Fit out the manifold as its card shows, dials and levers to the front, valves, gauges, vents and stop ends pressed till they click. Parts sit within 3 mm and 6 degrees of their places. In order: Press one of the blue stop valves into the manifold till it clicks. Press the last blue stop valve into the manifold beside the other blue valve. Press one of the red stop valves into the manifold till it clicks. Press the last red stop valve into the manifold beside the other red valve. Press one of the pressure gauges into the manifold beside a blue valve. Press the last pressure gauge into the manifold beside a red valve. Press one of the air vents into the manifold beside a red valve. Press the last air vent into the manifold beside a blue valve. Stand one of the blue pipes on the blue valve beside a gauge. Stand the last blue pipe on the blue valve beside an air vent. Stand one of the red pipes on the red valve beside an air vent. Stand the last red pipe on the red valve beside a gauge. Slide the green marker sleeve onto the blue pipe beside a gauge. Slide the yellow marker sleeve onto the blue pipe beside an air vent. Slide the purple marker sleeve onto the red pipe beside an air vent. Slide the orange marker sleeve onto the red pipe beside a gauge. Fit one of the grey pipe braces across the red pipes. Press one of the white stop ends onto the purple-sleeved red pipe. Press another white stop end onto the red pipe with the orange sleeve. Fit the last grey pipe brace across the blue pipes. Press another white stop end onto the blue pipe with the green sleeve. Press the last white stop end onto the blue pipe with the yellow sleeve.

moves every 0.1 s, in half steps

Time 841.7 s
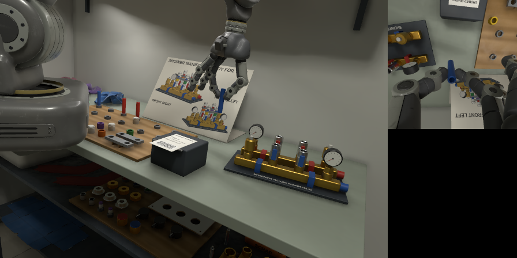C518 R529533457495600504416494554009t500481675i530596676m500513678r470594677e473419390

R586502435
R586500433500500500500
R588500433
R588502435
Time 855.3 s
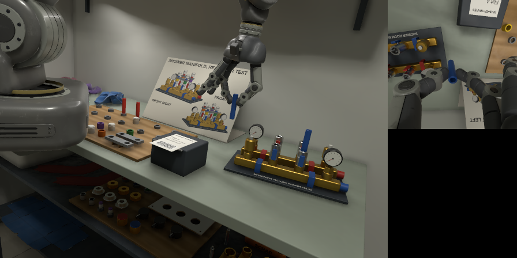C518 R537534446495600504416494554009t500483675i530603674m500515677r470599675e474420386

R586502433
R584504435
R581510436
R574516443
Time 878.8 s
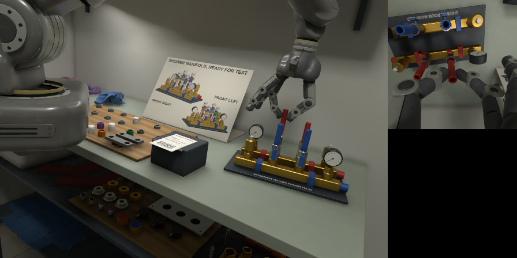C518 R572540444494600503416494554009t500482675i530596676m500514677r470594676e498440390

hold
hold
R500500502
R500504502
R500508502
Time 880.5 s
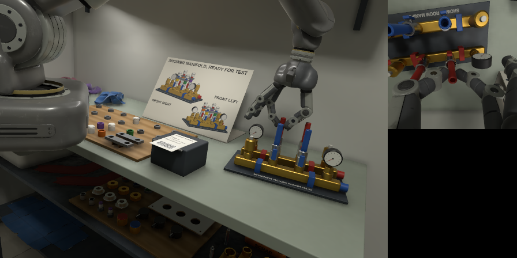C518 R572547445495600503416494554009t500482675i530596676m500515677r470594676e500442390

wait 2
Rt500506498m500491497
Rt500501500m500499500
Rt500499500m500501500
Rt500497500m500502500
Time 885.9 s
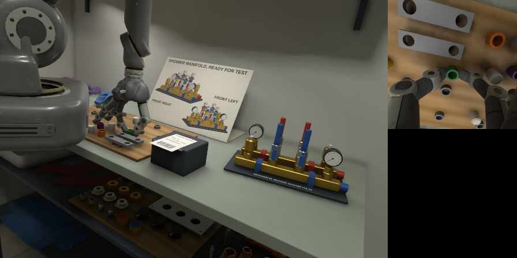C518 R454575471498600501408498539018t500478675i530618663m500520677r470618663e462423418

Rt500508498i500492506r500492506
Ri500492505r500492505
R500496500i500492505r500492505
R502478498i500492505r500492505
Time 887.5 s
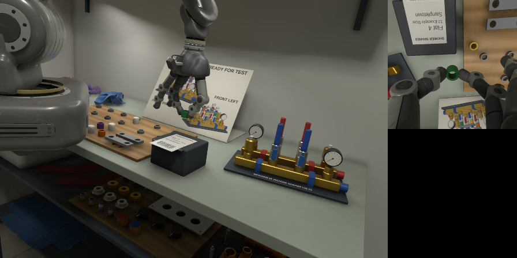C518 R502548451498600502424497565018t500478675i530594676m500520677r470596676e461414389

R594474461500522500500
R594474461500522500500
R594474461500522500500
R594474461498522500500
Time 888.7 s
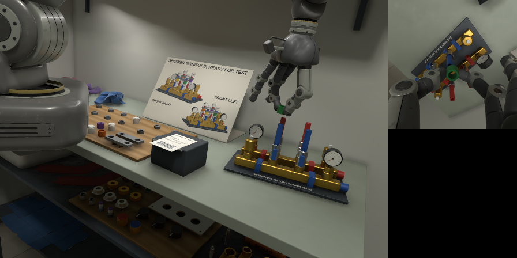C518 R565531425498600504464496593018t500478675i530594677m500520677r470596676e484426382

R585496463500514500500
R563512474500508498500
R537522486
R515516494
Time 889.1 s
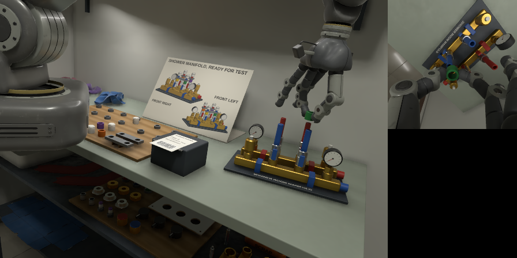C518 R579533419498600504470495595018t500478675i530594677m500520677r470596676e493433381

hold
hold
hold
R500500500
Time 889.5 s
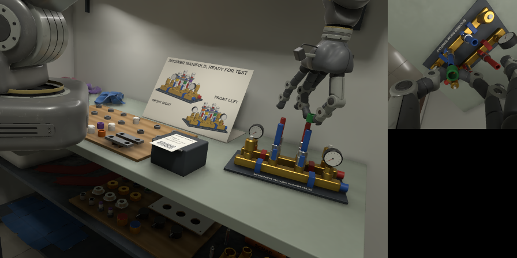C518 R580533419499600504470495595018t500478675i530594677m500520677r470596676e493434381

R500504498
R500508498
R500512498
R500512498
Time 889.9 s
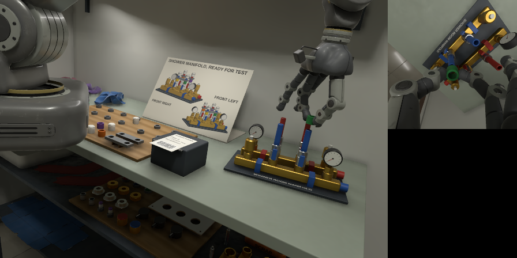C518 R580535418499600504470496595018t500478675i530594677m500520677r470596676e494434381

R500510500
R500508500
R500508500
R500510500
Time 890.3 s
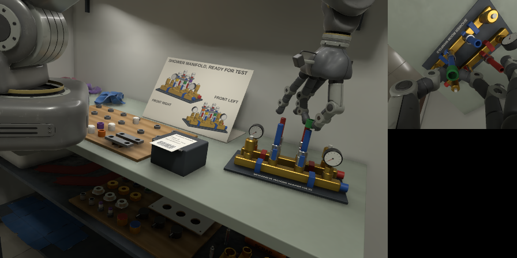C518 R580537418499600504470496595018t500478675i530594677m500520677r470596676e494435381

R500510500
R500508500
R500508500
R500510500
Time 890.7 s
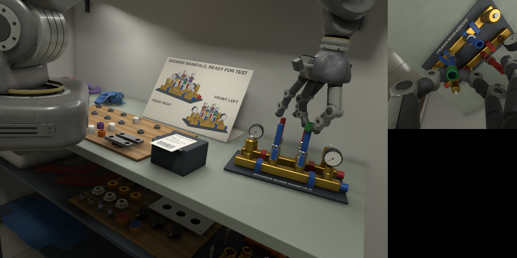C518 R580539418499600504470496595018t500478675i530594677m500520677r470596676e495435381

R500510500
R500510500
hold
hold
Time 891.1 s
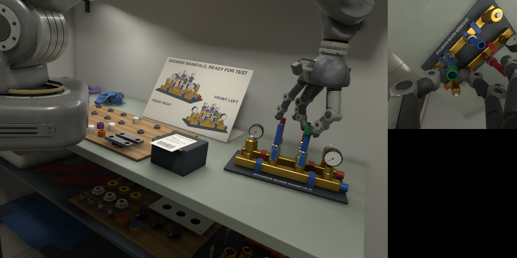C518 R580541418499600504470496595018t500478675i530594677m500520677r470596676e496436381

hold
R500520502
R500538502
R500544500
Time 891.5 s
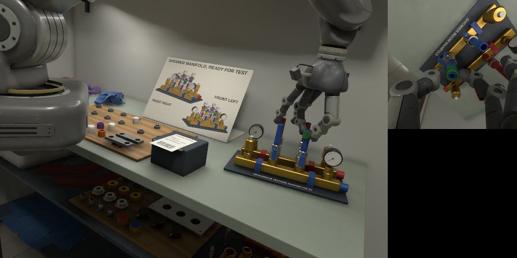C518 R580545418498600504470496595018t500478675i530594677m500520677r470596676e497437381

R500536500
R500530500
R500522502t500506498m500491497r500499500
R500514500t500502499m500497499
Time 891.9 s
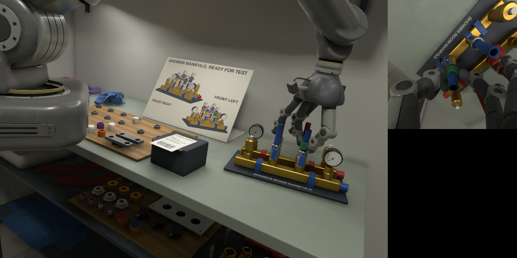C518 R580552419498600504470496595018t500478675i530594677m500520677r470595676e499440381

R500506500t500499500m500501500r500501500
Rt500498500m500502500r500501500
Rt500496500m500503500
Rt500495500m500504500
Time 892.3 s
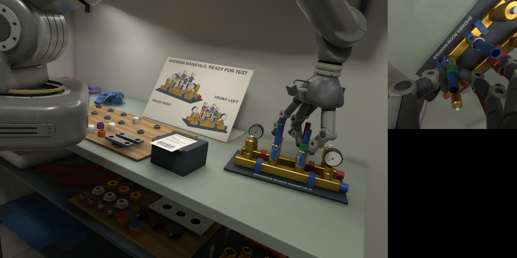C518 R580553418499600504470496595023t500476676i530594677m500522677r470596676e499440381

Rt500494500i500515492m500505500r500514492
Ri500517491m500504501r500521487
R500496500i500517490r500520487
R500476500i500516489r500515489
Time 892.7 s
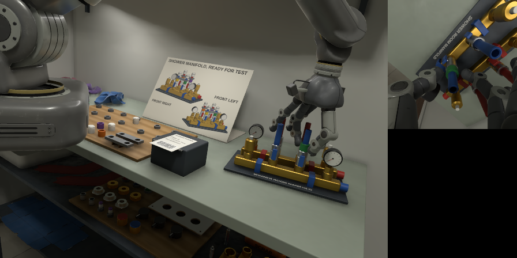C518 R580553419499600504470496595033t500471676i530610668m500527678r470614666e499440381

R496450501t500497500i500514490m500503500r500510492
R483426505500502500500i500510492
R465416513500506500500i500505496r500504497
R440428522500514500500i500503497r500502498
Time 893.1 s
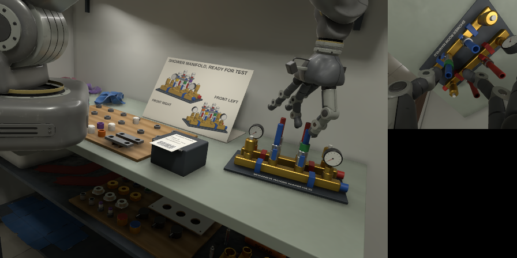C518 R576538420499600505472495596038t500468676i530621660m500530678r470624658e492432381

R416450533498522502500
R403476537498528502500
R400496538498530502500
R400512538500532502500
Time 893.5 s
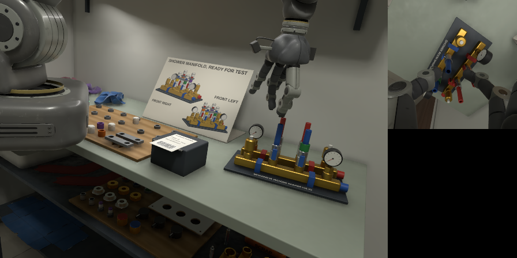C518 R556532428500600503492497600039t500468676i530622659m500530678r470624657e476421384

R400522538500534502500
R398526538500534502500
R400526538500534502500
R400528538500536502500
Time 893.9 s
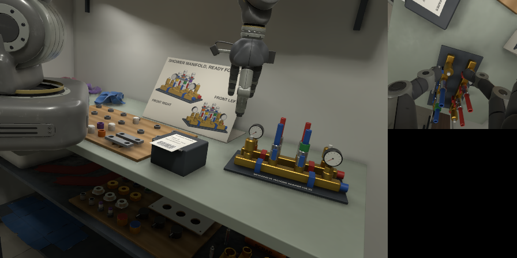C518 R534537436501600503519497598039t500468676i530622659m500530678r470624657e464415388

R403528537498536500500
R403528537500534500500
R400528538500534502500
R403530537500534502500
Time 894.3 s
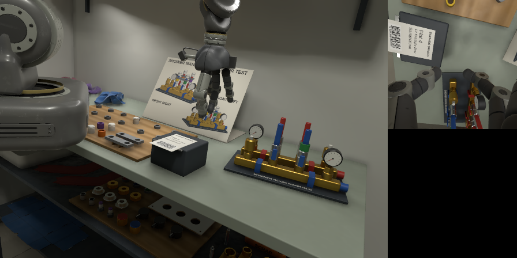C518 R512544445501600502545498589039t500468676i530622659m500530678r470624657e455412391

R405532537500532502500
R403534537500528502500
R405538537500526500500
R418550531500520500500
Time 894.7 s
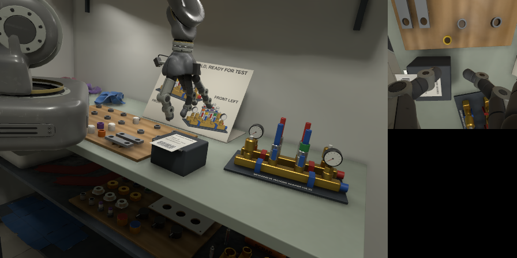C518 R490552453502600501564498577039t500468676i530622659m500530678r470624657e451411396

R437560524502512502500
R465558515502506502500
R489550504
R500528500
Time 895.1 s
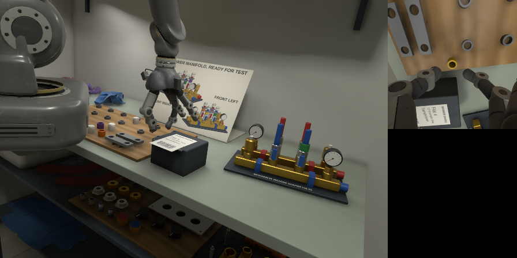C518 R482564457501600500569499573039t500468676i530622659m500530678r470624657e456415404

R500508498
hold
hold
R504516503
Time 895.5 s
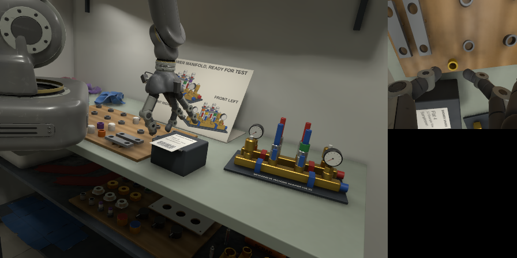C518 R482565456501600501569499573039t500468676i530622659m500530678r470624657e456415404

R506534503500498500500
R504540501
R502536498t500504500i500502498m500496500
R498526498502500498500
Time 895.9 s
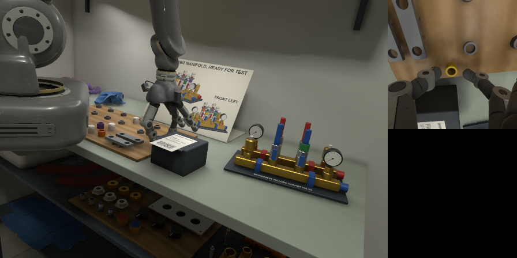C518 R482573457501600501568499573038t500468676i530622659m500529678r470624657e461419410

R498514500t500508500m500492500
R500506500t500508500i500503497m500493500
Rt500503499i500502498m500496499r500499501
Rt500502500i500503497m500498500r500501500
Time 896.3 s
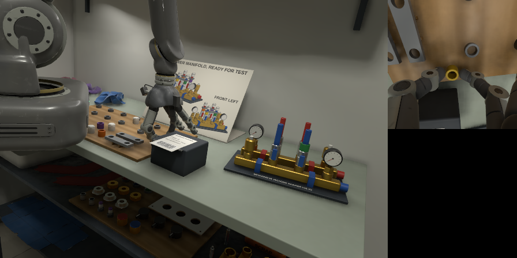C518 R482575457501600502568498573023t500476676i530621660m500522678r470624657e462420411

Rt500504500m500496500
hold
R500498500t500499500m500501500
Rt500502499i500503497m500495498r500499500
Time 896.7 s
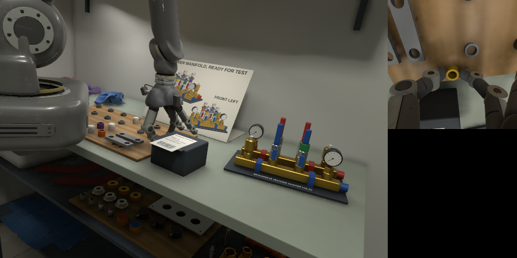C518 R482575457501600502568498573021t500477676i530620661m500521678r470624658e462420411

Rt500506498i500499500m500489496r500496503
R500496500t500509497i500495504m500486495r500493506
R500478500i500494505r500493506
R500456498t500509497i500495504m500487496r500494504
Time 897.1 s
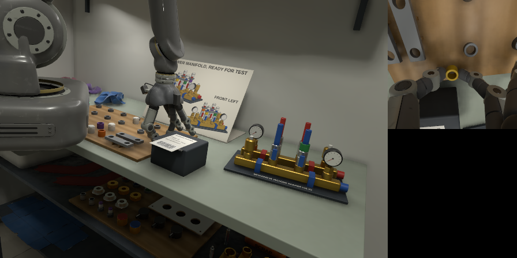C518 R482573457502600502568498573018t500477675i530613667m500519677r470615665e461419409

R500430498t500509497i500496502r500495504
R504414499i500497502r500495503
R528422488500502502500i500498501m500487495r500494504
R556440479498506502500
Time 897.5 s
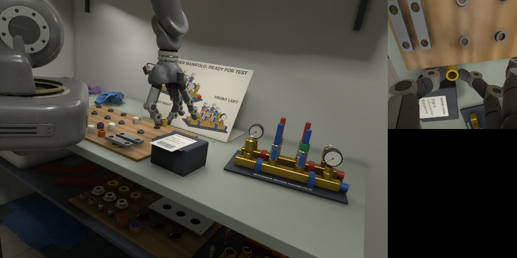C518 R485556455502600502568497573018t500478675i530606672m500519678r470608670e452412398

R580454471498508500500i500502499r500495503
R588462468500510500500
R591466464500512500500
R593468465500512500500
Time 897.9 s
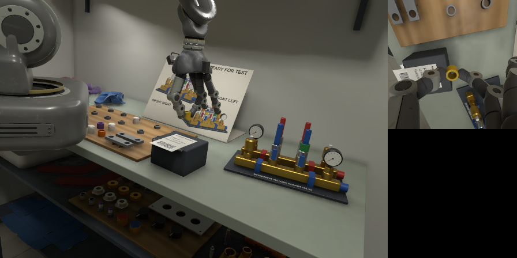C518 R503547448502600502574497568018t500478675i530606672m500519677r470603673e453411393

R591468466500512500500r500498501
R591468464500514498500
R591468464500514498500
R591468464500514498500
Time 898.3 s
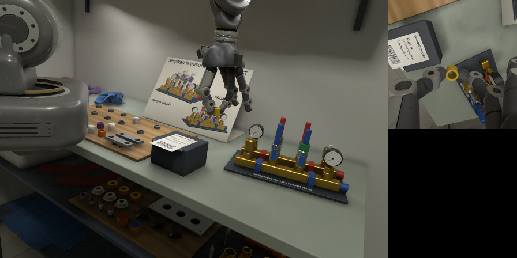C518 R524540441502600503580497560018t500478675i530606671m500519677r470601674e458413391

R591470466498512498500
R591470466500512498500
R593472465500514498500
R593474465500512498500
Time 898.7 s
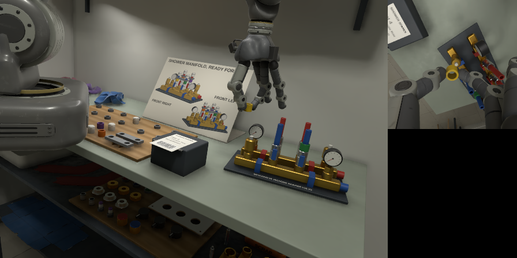C518 R544533433503600502586496551018t500478675i530607671m500519677r470601674e466416390

R591480466500510498500
R584488467500510498500
R560506478
R535520485
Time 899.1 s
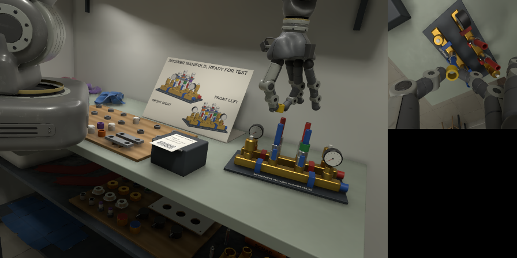C518 R562531426504600503589496546018t500478675i530607671m500519677r470601674e476421390

R515516494
hold
hold
hold
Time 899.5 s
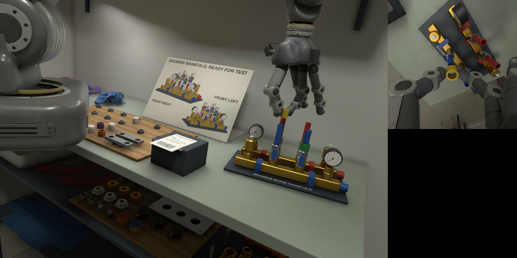C518 R564533425504600502589495546018t500478675i530607671m500519677r470601674e478422390

hold
R498504500
R496508499
R498510500
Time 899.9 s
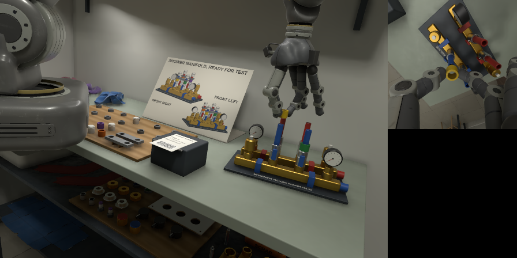C518 R563534425504600502589495546018t500478675i530607671m500519677r470601674e478422390

R500510500
R500510500
R500510500
R500510500
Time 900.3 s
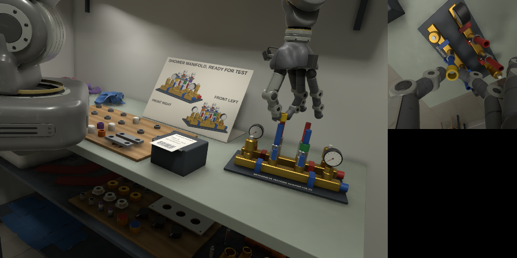C518 R563536425504600502589495546018t500478675i530607671m500519677r470601674e479423390

R500510500
R500508500
R500508500
R500508500
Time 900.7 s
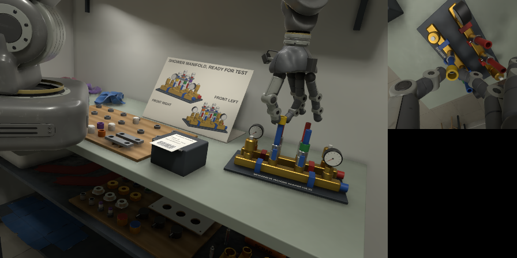C518 R563538425504600502589495546018t500478675i530607671m500519677r470601674e479424391

R500510500
R500510500
R498510500
hold
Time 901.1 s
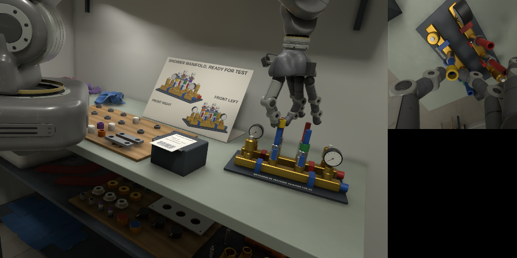C518 R563541425504600502589495546018t500478675i530607671m500519677r470601674e480424391

hold
hold
R502520498e511508496
R502538498e521514497
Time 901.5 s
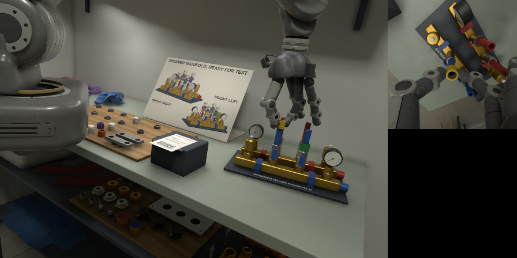C518 R563542425505600502589495546018t500478675i530607671m500519677r470601674e481425391

R500544498
R500536502
R500530500
R502522500500502500500t500507498m500490497r500499500
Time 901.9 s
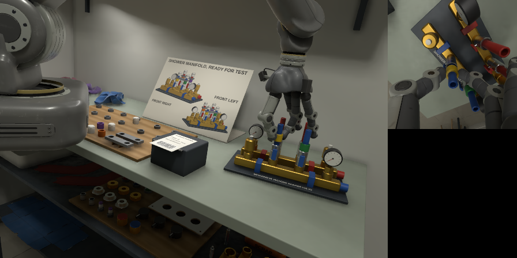C518 R564551425504600502589495546018t500478675i530607671m500519677r470601674e485428391

R500514500t500502499i500501500m500497499
Rt500499500m500501500r500501500
Rt500498500m500502500r500501500
R500500498t500497500i500500501m500503500
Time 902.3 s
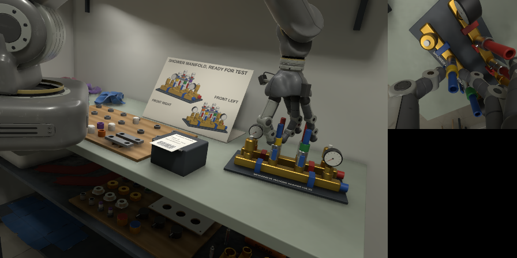C518 R564553425504600502589495545022t500476675i530606671m500521678r470602674e486428391

Rt500495500i500498502m500504500
R500500500t500494500i500508494m500506500r500511493
Rt500496500i500512491r500517489
Ri500510493r500516488
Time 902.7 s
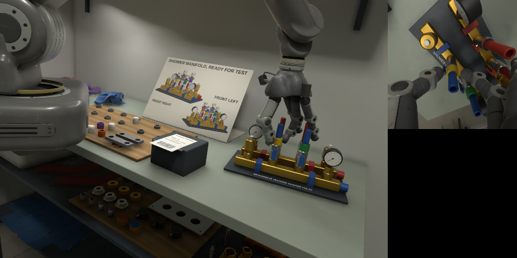C518 R564553425504600502589495545032t500471676i530612668m500526678r470610669e486428391

Rt500500501i500511491m500501500r500513490
Rt500501500i500508493m500499500r500509493
R500496500t500499500m500501500r500506495
R500476500t500499500
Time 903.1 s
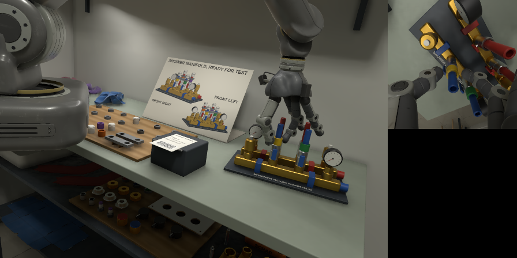C518 R564552425504600502589495545033t500471676i530619662m500527678r470623659e485428391

R498452502t500497500i500505496m500503500r500502498
R481434507500498500500t500497500r500503497
R459428516500494500500
R432448529500486500500i500504496
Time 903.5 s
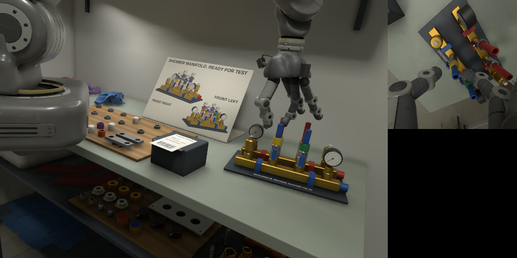C518 R559539427505600503588495547038t500468676i530622659m500530678r470622659e477422390

R411476538500476502500
R402498541498472502500i500503497
R400508540498470502500i500504496r500504496
R400516540500468502500
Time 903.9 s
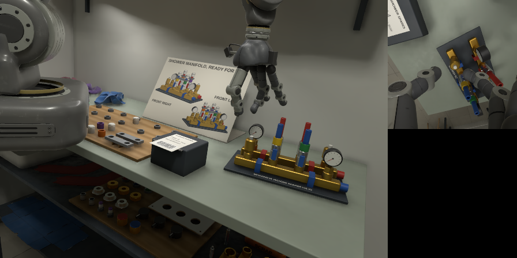C518 R538537436504600503577495564039t500468676i530622660m500530678r470622659e465415390

R402520541500466502500
R402520539500466502500
R402520539500466502500
R404522541500464502500
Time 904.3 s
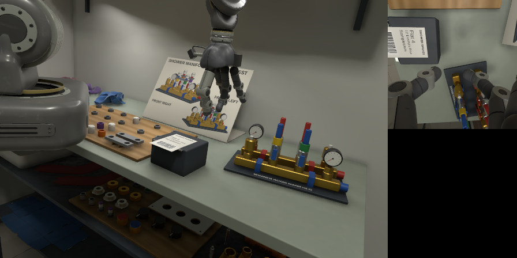C518 R517542445503600503557496582039t500467676i530622660m500530678r470622659e456412391

R404522539500464502500
R404522539500464502500
R406522539500462502500
R407520537500464502500
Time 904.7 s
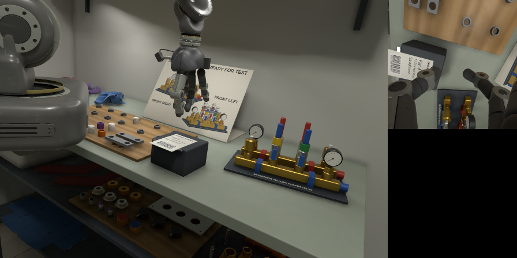C518 R495547454502600503531497595039t500467676i530622660m500530678r470622659e451411393

R407520537500464502500
R404522539500464500500
R404522541500464500500
R404522541500464502500
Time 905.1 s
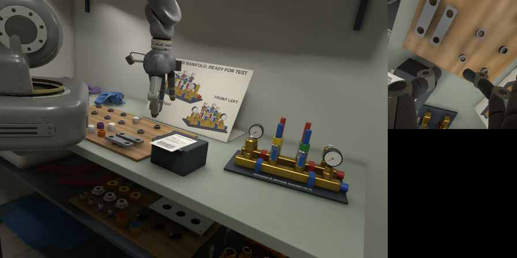C518 R477551461501600503507497600039t500467676i530622660m500530678r470622659e449411397

R404522539500464502500
R402524539500466500500
R402522541500468500500
R402522541500468502500
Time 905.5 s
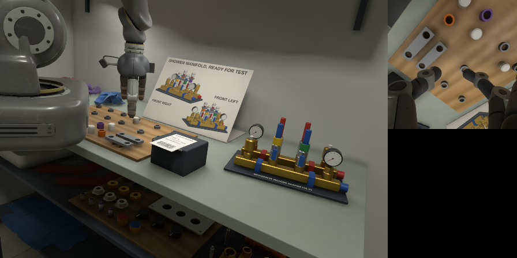C518 R452557471500600502477498597039t500467676i530622660m500530678r470622659e448413405

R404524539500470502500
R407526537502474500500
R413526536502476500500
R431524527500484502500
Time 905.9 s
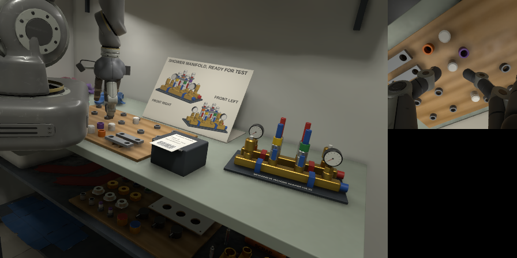C518 R432562480500600501457499590039t500467676i530622660m500530678r470622659e447418417

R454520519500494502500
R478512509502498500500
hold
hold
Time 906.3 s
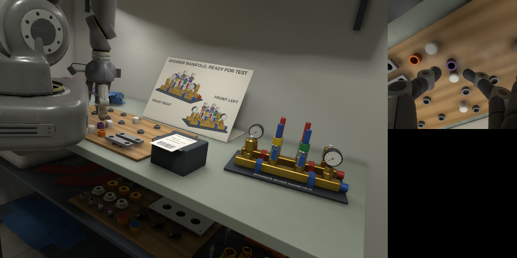C518 R425565483500600501454499589039t500467676i530622660m500530678r470622659e446420422

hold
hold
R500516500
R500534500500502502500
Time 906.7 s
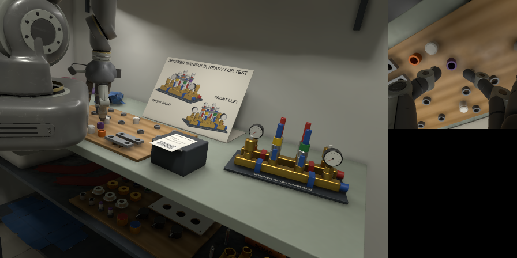C518 R425567482500600502454498589039t500467676i530622660m500530678r470622659e446420423

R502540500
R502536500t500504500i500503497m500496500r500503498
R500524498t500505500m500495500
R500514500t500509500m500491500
